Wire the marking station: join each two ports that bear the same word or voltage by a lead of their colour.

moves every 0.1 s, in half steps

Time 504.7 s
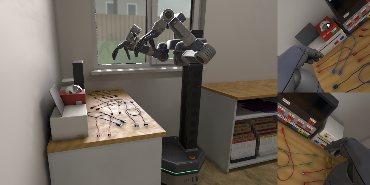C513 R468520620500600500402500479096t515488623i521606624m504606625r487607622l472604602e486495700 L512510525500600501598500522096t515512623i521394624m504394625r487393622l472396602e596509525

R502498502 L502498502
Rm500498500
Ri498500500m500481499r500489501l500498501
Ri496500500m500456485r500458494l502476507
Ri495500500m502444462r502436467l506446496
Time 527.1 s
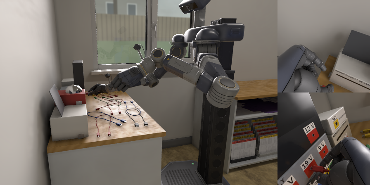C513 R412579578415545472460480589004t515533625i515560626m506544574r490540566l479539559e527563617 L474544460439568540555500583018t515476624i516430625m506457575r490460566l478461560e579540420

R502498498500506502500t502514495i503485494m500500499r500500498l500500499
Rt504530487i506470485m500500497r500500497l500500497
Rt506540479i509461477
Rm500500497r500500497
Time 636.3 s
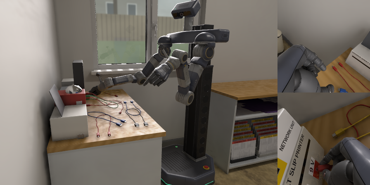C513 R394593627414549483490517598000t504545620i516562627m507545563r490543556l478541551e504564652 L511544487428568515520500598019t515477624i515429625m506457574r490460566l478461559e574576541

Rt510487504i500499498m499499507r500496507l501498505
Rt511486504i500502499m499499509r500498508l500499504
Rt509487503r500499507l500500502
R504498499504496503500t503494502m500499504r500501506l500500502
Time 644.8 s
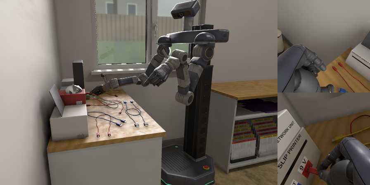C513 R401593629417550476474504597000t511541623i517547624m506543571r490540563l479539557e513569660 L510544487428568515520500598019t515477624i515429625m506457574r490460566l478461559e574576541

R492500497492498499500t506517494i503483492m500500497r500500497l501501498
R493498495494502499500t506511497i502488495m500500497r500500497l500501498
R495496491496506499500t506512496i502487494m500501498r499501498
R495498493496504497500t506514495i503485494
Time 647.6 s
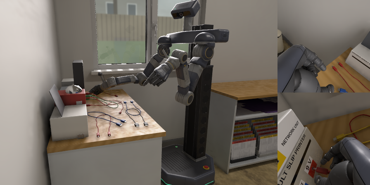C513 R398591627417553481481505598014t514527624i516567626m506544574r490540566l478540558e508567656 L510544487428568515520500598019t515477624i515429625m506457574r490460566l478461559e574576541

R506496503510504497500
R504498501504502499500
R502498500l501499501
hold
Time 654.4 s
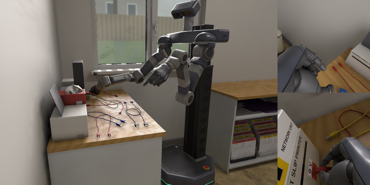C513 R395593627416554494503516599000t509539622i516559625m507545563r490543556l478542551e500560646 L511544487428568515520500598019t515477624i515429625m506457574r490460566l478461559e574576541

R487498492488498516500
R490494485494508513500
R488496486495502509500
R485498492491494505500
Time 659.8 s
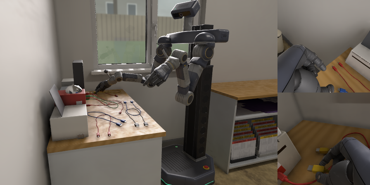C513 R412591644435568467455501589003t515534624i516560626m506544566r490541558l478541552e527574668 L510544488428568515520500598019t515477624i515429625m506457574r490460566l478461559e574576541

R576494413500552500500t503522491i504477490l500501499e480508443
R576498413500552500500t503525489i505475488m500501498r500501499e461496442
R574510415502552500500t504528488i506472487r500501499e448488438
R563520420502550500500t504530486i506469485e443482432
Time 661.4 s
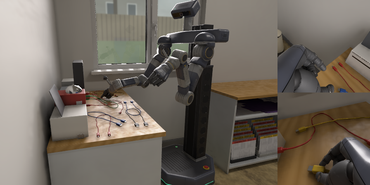C513 R425599620427568506509500600003t514534625i516560626m506545562r489543555l478542551e511570646 L511544487428568515520500598019t515477624i515429625m506457574r490460566l478461559e574576541

hold
hold
hold
Rt502514496i503485495m500500501r500500501
Rt501503498i501496498m500499505r501498504l500499501
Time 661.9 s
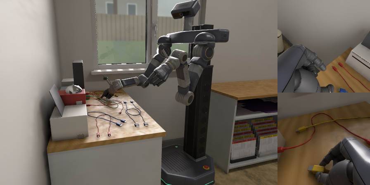C513 R425599620427568506509500600003t515534625i516560626m507545563r489543556l478542551e511570646 L511544487428568515520500598019t515477624i515429625m506457574r490460566l478461559e574576541

Rt501491499i500508499m500499510r501498507l501498505
Rt500487500i499512500m500500507r500498508l501498508
Rt500487500i499513500m500500503r500499506
Rt500493500i499507500m500500502r500499503
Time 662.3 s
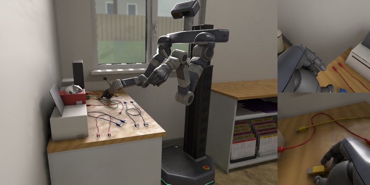C513 R425599620427568506509500600019t515523624i515571626m507544571r490541564l479539558e511570646 L510544487428568515520500598019t515477624i515429625m506457574r490460566l478461559e574576541

Rt500497500m500500502r500500502
Rm500500503r500500501
hold
Rt500501500i500499500
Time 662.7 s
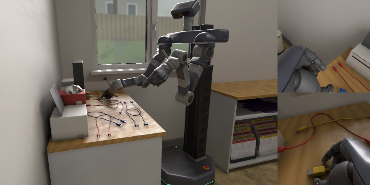C513 R425599620427568506509500600023t515520624i515573625m507543574r490540566l479540559e511570646 L510544487428568515520500598019t515477624i515429625m506457574r490460566l478461559e574576541

R504490501
R512478500
R518468500
R522460501
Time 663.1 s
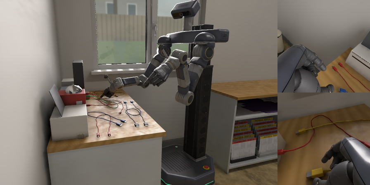C513 R427595620427568506509500600022t515521624i515572625m507543574r490540566l479540559e512570646 L510544487428568515520500598019t515477624i515429625m506457574r490460566l478461559e574576541

R518464500
R510482499
hold
hold
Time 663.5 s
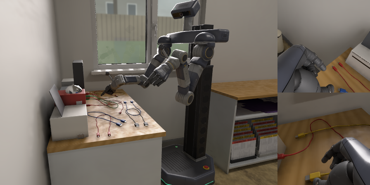C513 R429591620427568506509500600022t515521624i515572625m507543574r490540566l479540559e512571647 L510544487428568515520500598019t515477624i515429625m506457574r490460566l478461559e574576541

hold
R501492496500494502500t500503500i500496500
R499482490500488502500t501513497i502487497m500500498r500500498l500500499
R496470483500478500500t500506499i501494499m499500500r500499500l500499500
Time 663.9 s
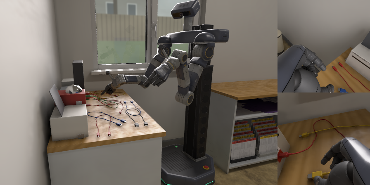C513 R428588618427568502502500600011t516528623i516564624m507543573r490540565l479540559e513571648 L510544487428568515520500598019t515477624i515429625m506457574r490460566l478461559e574576541

R495456475500468500500t500498501i500503501r500500501e497498520
R492444467500458500500l500500501e497496526
R493436463500450500500i499505501m500500501e498496526
R503436462500448500500e506500529
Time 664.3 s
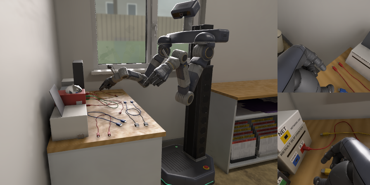C513 R427576609430568478470500595018t515524625i516570626m506543574r490540566l479539560e513571653 L510544487428568515520500598019t515477624i515429625m506457574r490460566l478461559e574576541

R515442466500448500500
R534450470500448500500
R550456474500446500500
R558460478498446502500e542514532
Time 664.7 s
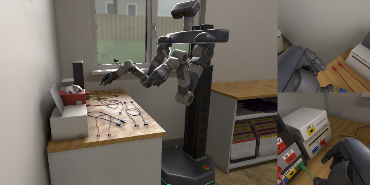C513 R436566602445568452435500576019t515523625i515570626m506543574r490540566l479539560e519573659 L511544487428568515520500598019t515477624i515429625m506457574r490460566l478461559e574576541

R557460480498448502500
R556460477500448500500
R556460475500448500500
R556460475500446500500e506494529
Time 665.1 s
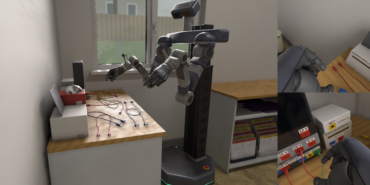C513 R449557596467568434411500545019t515523625i515570626m506543574r490540566l479539560e525574665 L510544487428568515520500598019t515477624i515429625m506457574r490460566l478461559e574576541

R556460475500446500500e495486534
R556460475500448500500e486480532
R556460475500448500500e478478531
R558460474500446500500e472474530
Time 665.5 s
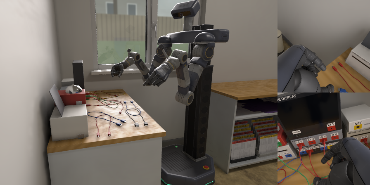C513 R462548590495568427400499507019t515523625i515570626m506543574r490540566l479539560e522571672 L511544487428568515520500598019t515477624i515429625m506457574r490460566l478461559e574576541

R564458474500446500500e468472528
R581458483498448498500e475474523
R600456489498452498500e483480520
R610456491500452500500e482480516
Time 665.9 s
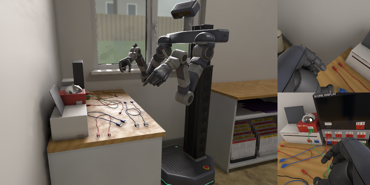C513 R481539587522568430405499469019t515523625i515570626m506543574r490540566l479539560e517565677 L510544487428568515520500598019t515477624i515429625m506457574r490460566l478461559e574576541

R608458490500454500500e476478511
R594466493500460498500e475480507
R573474494500470498500e477482503
R549482497498480498500
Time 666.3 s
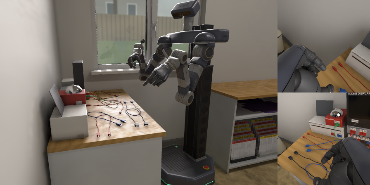C513 R500533586540568439416500446019t515523625i515570626m506543574r490540566l479539560e512561679 L510544487428568515520500598019t515477624i515429625m506457574r490460566l478461559e574576541

R531488498498486498500
R516494500
hold
hold
hold
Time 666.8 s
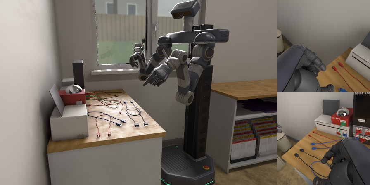C513 R503532586543568440419500442019t515523625i515570626m506543574r490540566l479539560e511560679 L510544487428568515520500598019t515477624i515429625m506457574r490460566l478461559e574576541

B500500498
B500499492
B501498482
B501497473
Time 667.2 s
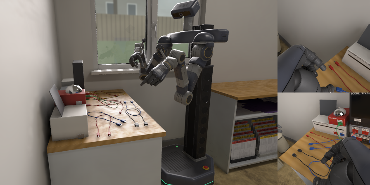C513 R502532589541568438416500445019t515523625i515570626m506543574r490540566l479539560e513560681 L506544491429568517524500597019t515477624i515429625m506457574r490460566l478461559e572576542

B501496464
B502495456
R502498500 B502495449
B502494442
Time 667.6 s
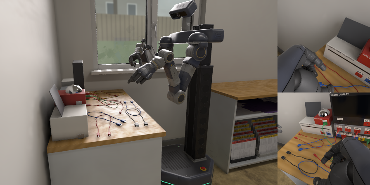C513 R498532604532568433410500457019t515523625i515570626m506543574r490540566l479539560e521560693 L488544506432568527537500593019t515477624i515429625m506457574r490460566l478461559e562576547

B502493436
B502492430
B502492426
B502492423
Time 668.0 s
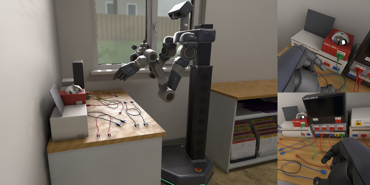C513 R497532628516568428402500478019t515523625i515570626m506543574r490540566l479539560e538560709 L467544534440568541556500583019t515477624i515429625m506457574r490460566l478461559e548576557

B503492421
B503491419
B502491419
B502491420
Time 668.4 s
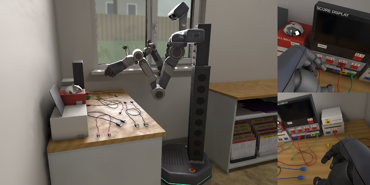C513 R502532654498568426400500502019t515523625i515570626m506543574r490540566l479539560e562560722 L450544571452568555575500566019t515477624i515429625m506457574r490460566l478461559e534576573

B502492422
B503492425
B502493429
B502493435
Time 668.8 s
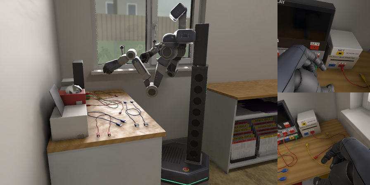C513 R513532677482567428403500525019t515523625i515570626m506543574r490540566l479539560e587560730 L443544607465568564588500548019t515477624i515429625m506457574r490460566l478461559e526576591

B502494440
B502494447
B502495454
B501496462
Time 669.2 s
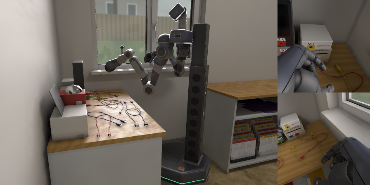C513 R523532690471567432408500539019t515523625i515570626m506543574r490540566l479539560e605560731 L443544633475568569594500534019t515477624i515429625m506457574r490460566l478461559e522576605

B501497471
B501498480
B501499489
hold
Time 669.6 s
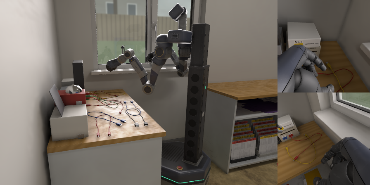C513 R527532695467567434410500544019t515523625i515570626m506543574r490540566l479539560e613560731 L444544641479568570596500529019t515477624i515429625m506457574r490460566l478461559e521576610

hold
hold
hold
hold
L493504495500496500500t500501500
